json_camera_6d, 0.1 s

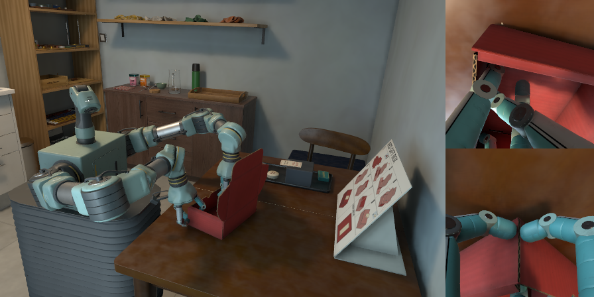R -112 244 1098, 18 90 39, 25 -42 87, 9, tips 0 -13 128, 7 6 128, -15 7 131. L 21 180 1203, -5 94 33, 99 -1 17, 38, tips 0 -34 130, 21 -16 157, -20 -7 156. Base. Camera 620, 4 -94 -34
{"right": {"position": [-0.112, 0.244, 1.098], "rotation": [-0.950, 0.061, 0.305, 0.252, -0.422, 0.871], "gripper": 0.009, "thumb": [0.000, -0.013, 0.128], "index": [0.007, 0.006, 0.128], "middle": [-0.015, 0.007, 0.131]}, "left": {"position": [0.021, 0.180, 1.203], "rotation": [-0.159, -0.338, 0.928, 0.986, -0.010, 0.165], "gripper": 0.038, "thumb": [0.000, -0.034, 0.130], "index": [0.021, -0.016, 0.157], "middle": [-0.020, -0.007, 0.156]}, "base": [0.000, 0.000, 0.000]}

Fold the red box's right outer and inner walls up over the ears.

{"right": {"position": [-0.113, 0.245, 1.099], "rotation": [-0.949, 0.060, 0.309, 0.256, -0.423, 0.869], "gripper": 0.000, "thumb": [0.000, -0.005, 0.124], "index": [0.001, 0.006, 0.125], "middle": [0.001, -0.009, 0.112]}, "left": {"position": [0.018, 0.167, 1.187], "rotation": [-0.346, -0.316, 0.883, 0.936, -0.051, 0.348], "gripper": 0.035, "thumb": [0.000, -0.034, 0.130], "index": [0.018, -0.015, 0.157], "middle": [-0.016, -0.007, 0.156]}, "base": [0.000, 0.000, 0.001]}
